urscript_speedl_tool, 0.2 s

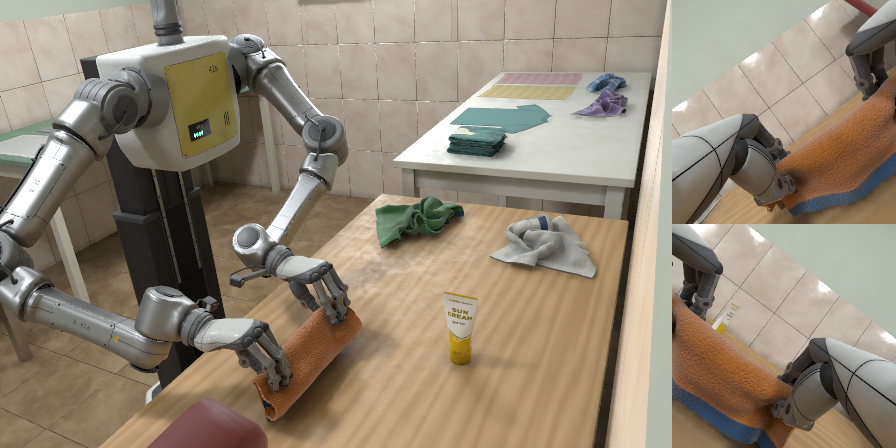R -148 611 749, 55 80 -25, 72 -61 -33, 10, tips 15 31 134, 26 56 136, 8 58 139, -11 54 133. L -58 608 906, 49 80 -36, -64 61 47, 10, tips 15 -30 135, 27 -56 136, 8 -56 138, -11 -54 133. Base. Camera 686, -4 42 91, 100 9 0

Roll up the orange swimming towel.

speedl(in_tool([-0.005, -0.007, 0.001, -0.03, 0.02, 0.01]), a=5) # right
rq_move(255) # right
set_thumb([0.000, 0.000, 0.000]) # right
set_index([0.000, 0.000, 0.000]) # right
set_middle([0.000, 0.000, 0.000]) # right
set_ring([0.000, 0.000, 0.000]) # right
speedl(in_tool([0.004, 0.001, 0.002, 0.00, 0.00, 0.00]), a=5) # left
rq_move(254) # left
set_thumb([0.000, 0.000, 0.000]) # left
set_index([0.000, 0.000, 0.000]) # left
set_middle([0.000, 0.000, 0.000]) # left
set_ring([0.000, 0.000, 0.000]) # left
set_base([0.000, 0.000, 0.00])
